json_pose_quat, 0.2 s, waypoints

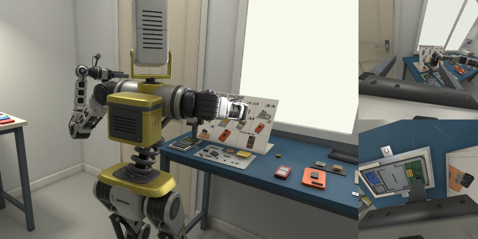R 470 -20 39, 0 0 -100, 99 -14 0, 0. L 318 342 362, 77 -64 -7, -64 -77 -1, 110. Base. Camera -806 -523 500, 87 41 -26, 44 -90 4
{"right": {"position": [0.470, -0.020, 0.039], "rotation": [0.001, 0.756, 0.655, -0.001], "gripper": 0.000}, "left": {"position": [0.318, 0.342, 0.362], "rotation": [0.228, 0.686, -0.253, 0.643], "gripper": 0.110}, "base": [0.000, 0.000, 0.000]}

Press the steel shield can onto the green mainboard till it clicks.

{"right": {"position": [0.470, -0.020, 0.030], "rotation": [0.001, 0.755, 0.655, -0.001]}, "left": {"position": [0.318, 0.342, 0.361]}}
